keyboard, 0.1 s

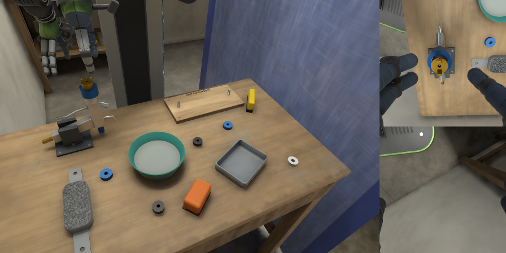R -424 457 755, 0 98 -18, 3 -18 -98, 126, tips 0 -75 146, 12 74 147, -12 74 147. L -220 303 524, 0 100 0, 30 0 -95, 55, tips 0 37 146, 12 -35 147, -12 -35 147. Camera 563, 4 70 71, 100 -6 0

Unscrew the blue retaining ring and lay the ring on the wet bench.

L> a2 f5 e3
